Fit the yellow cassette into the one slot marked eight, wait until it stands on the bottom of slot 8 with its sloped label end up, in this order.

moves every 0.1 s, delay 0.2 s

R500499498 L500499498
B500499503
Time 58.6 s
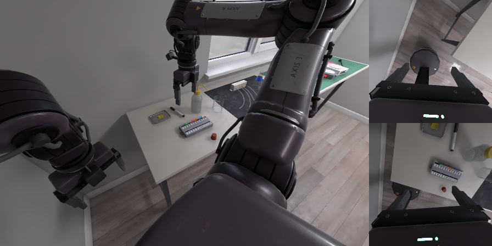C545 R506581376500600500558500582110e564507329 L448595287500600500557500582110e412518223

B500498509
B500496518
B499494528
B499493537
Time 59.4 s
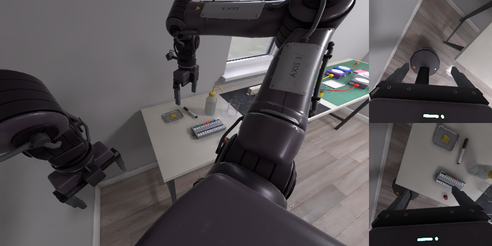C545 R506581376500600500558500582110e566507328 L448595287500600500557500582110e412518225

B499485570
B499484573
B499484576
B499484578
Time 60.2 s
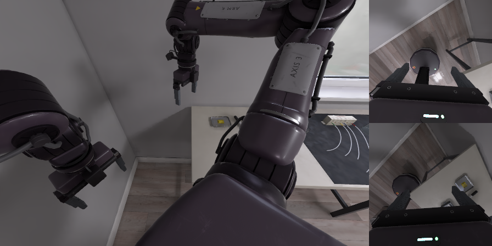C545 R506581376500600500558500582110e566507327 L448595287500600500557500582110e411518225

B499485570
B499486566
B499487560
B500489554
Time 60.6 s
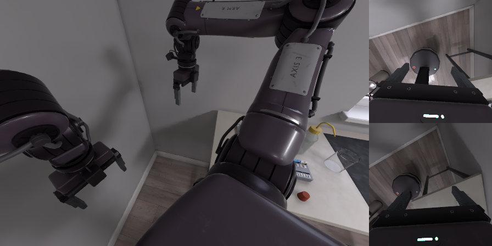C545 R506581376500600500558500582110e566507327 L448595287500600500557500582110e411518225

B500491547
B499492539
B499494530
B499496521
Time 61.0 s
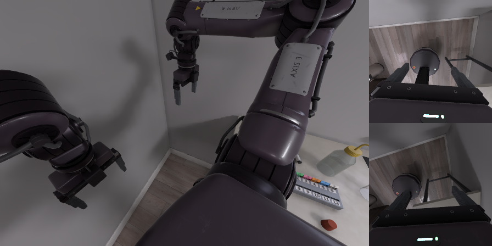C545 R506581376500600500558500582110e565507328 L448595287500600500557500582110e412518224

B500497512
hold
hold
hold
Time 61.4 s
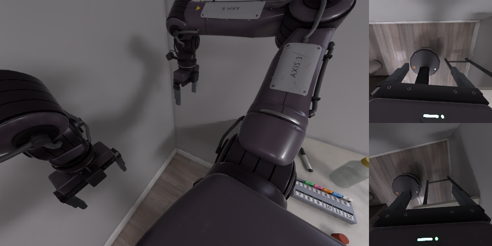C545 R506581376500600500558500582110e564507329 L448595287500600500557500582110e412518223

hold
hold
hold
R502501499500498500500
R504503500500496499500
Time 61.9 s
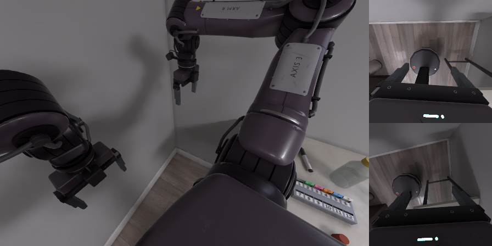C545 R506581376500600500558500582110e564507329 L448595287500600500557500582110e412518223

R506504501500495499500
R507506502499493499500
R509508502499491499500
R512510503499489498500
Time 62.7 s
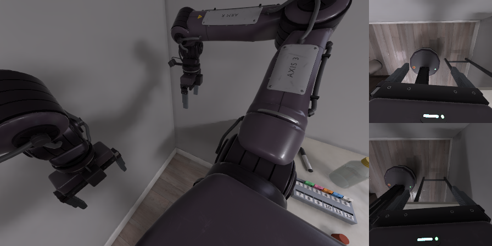C545 R512587378504600497538501592110e564508330 L448595287500600500557500582110e412518223

R522518503497481498500
R525519503497479497500
R527520503496477497500e499506505
R529521502495477498500e500508506
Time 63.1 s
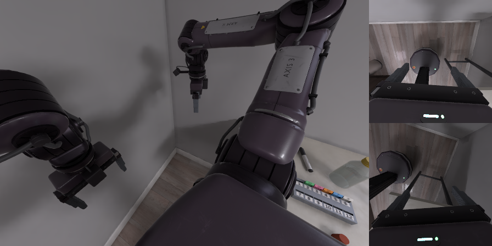C545 R520595381508600494512505599110e564509331 L448595287500600500557500582110e412518223

R531521501494476498500e500507505
R533521500494474497500e499506505
R535522499493474497500e499506505
R537521497492473498500e499506505
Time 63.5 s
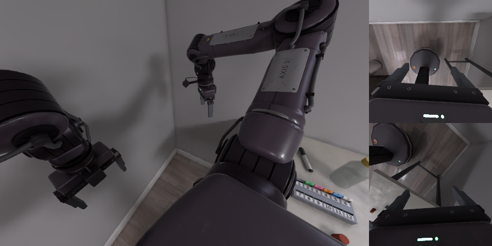C545 R533605383514598490477513596110e565512332 L448595287500600500557500582110e412518223

R538520496491472498500e500506504
R540520495491472498500e500507504
R541519493490472499500e500507504
R542517491488472499500e500507504
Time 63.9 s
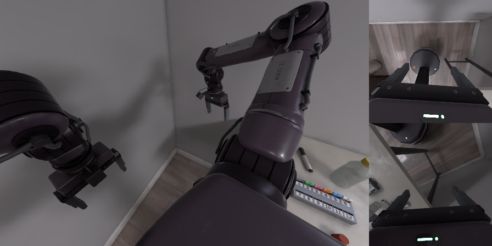C545 R549615382523596485440526576110e566514333 L448595287500600500557500582110e412518223

R543516490488472499500e500508505
R543515489488473499500e501508504
R542513488487473499500e501508504
R542510487486474500500e501508504
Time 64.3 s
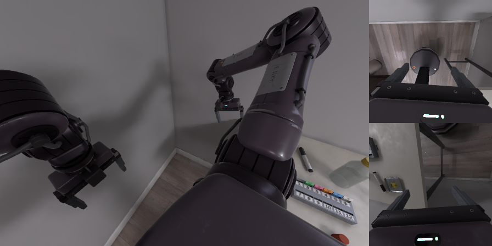C545 R568623379532593480415537538110e566516334 L448595287500600500557500582110e412518223

R542509486485474500500e501508504
R541508485485475501500e501508504
R540506485485477501500e501507503
R538503486485478501500e501507503
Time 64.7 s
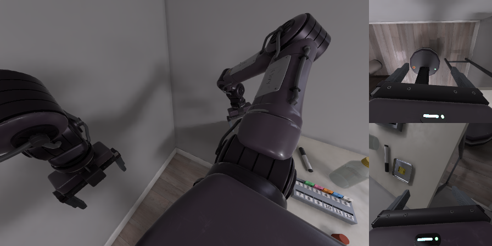C545 R587629374541588475409541493110e567519335 L448595287500600500557500582110e412518223

R537502485485479501500e500506503
R535501485486480501500e502506502
R532500485486482501500e502506502
R529499486486483501500e501506502
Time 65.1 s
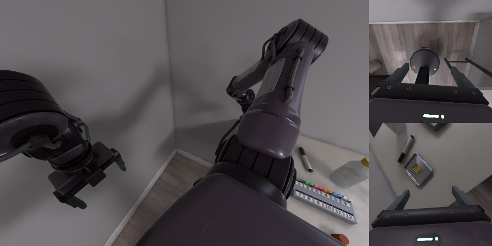C545 R604631368549582470417532454110e568521336 L448595287500600500557500582110e412518223

R527498487487485501500e501506502
R524497488489487501500e502505501
R522496489490488501500e501504501
R519497489490490501500e500505502
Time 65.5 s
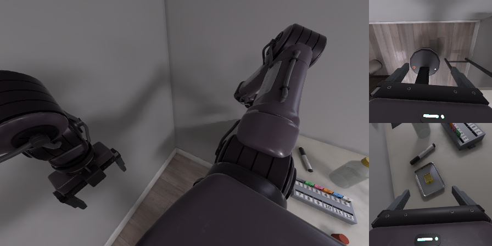C545 R616632363555577467431520431110e568522336 L448595287500600500557500582110e411518223

R516497491492492501500e501505502
R512497493494494501500e502504501
R509497494495495501500
R507498495496496501500
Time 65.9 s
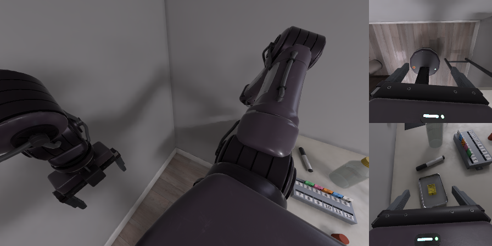C545 R626631359560572465445505417110e569523336 L448595287500600500557500582110e411518223

hold
R501499498
hold
hold
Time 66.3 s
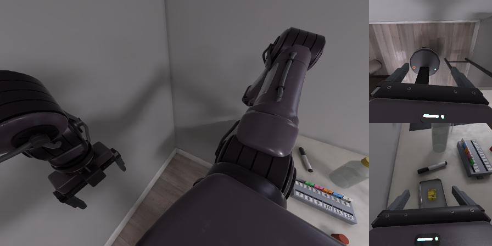C545 R629630358561571464450500414110e569523336 L448595287500600500557500582110e411518223

hold
hold
R500499497
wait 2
R500499498500500500460
R500503498500499500460
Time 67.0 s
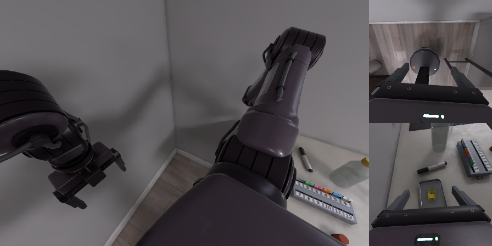C545 R629630357561571464449500414110e569523336 L448595287500600500557500582110e411518223

R500509498500499500460
R500514498500499500500
R500516499500498500500
R500517498501498500460
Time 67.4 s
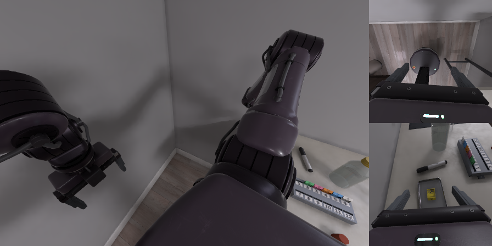C545 R629633357561571465450500413109e569525337 L448595287500600500557500582110e411518223

R500517498501499500460
R500516498500500500467
R500515498
R501512499
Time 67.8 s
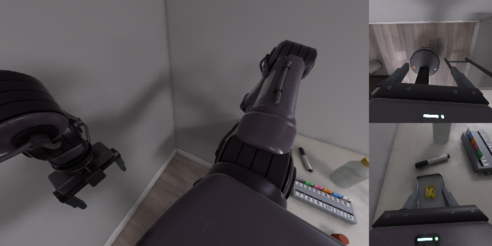C545 R629641357562571466452500412051e570530338 L448595287500600500557500582110e411518223

R501508499
R500504498
R500502498
hold
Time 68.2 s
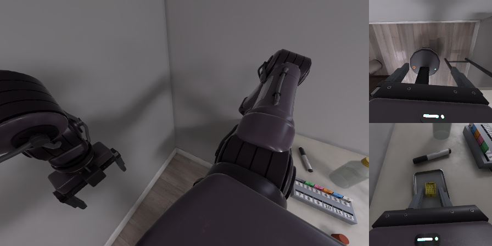C545 R629646357562571466452500412040e571535339 L448595287500600500557500582110e411518223

hold
hold
R500502498500500500479
hold
hold
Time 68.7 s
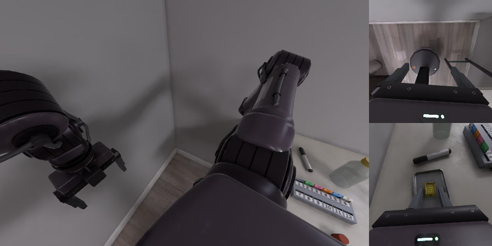C545 R629646357562570466452500412040e572536339 L448595287500600500557500582110e412518223

hold
R500502499
hold
R500499499501500502500
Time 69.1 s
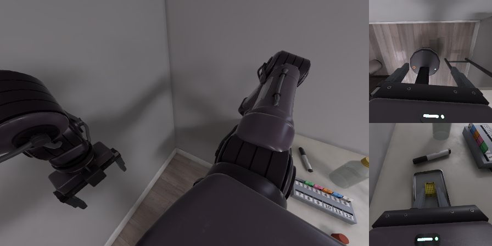C545 R629646357563570466452500412027e572536339 L448595287500600500557500582110e412518223

R500494499502500503500
R500485499503500504500
R500476498503500505500
R499470498504500507500
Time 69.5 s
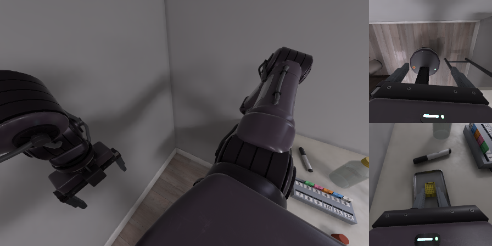C545 R629644357560572467452500412027e571534339 L448595287500600500557500582110e411518223

R500467498504500508500
R501470498504500507500
R501477498503500505500
R500485498502500504500
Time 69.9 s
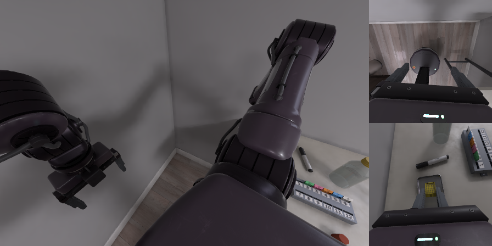C545 R629631357553580471452500412027e569519334 L448595287500600500557500582110e411518223

hold
hold
hold
R501499499
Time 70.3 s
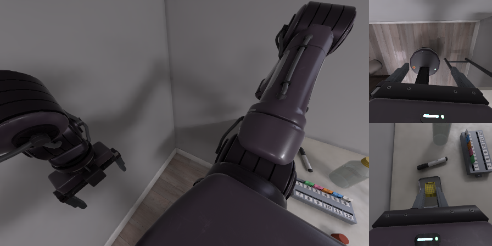C545 R629627357549583473452500412027e569512330 L448595287500600500557500582110e411518223

B500502497
B500507488
B500515475
B500523462
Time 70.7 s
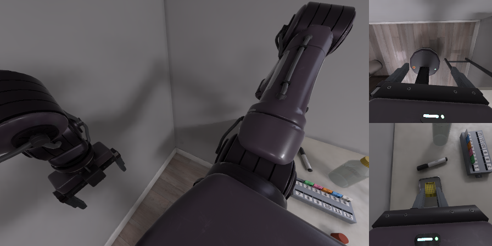C545 R629627357549583473452500412027e568512330 L448595287500600500557500582110e411518222

B500530451
B500536442
B501540435
B501542430
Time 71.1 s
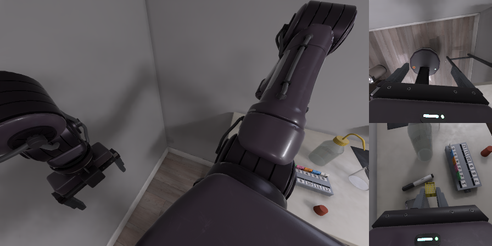C545 R629627356549583473452500412027e567512332 L448595286500600500557500582110e412518221

B502544427
B502544427
B502543428
B501540433
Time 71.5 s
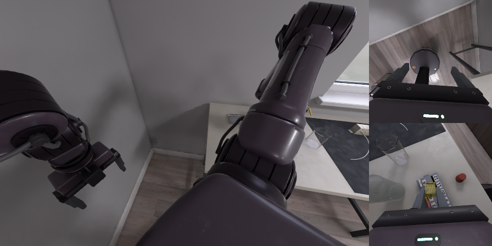C545 R629627357549583473452500412027e567512333 L448595287500600500557500582110e412518222

B500536441
B500530450
B500523461
R500500500 B500516473
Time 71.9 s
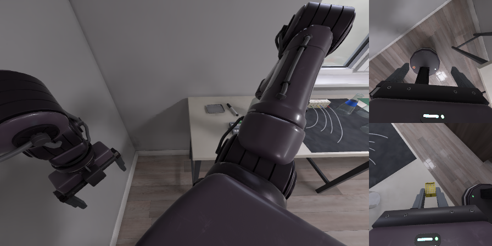C545 R629626357549583474452500412027e568512333 L448595287500600500557500582110e412518223

B500509486
hold
hold
hold
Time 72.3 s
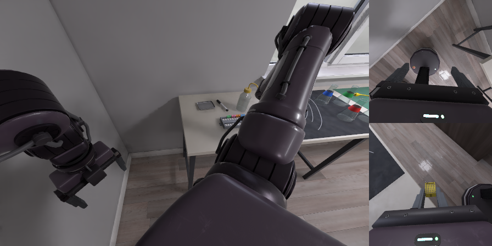C545 R629627357549583474452500412027e569512331 L448595288500600500557500582110e412518224

hold
hold
hold
hold
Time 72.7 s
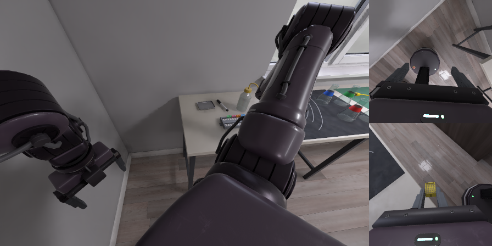C545 R629627357549583473452500412027e569512330 L448595287500600500557500582110e411518223

hold
hold
hold
R490497506502503503500
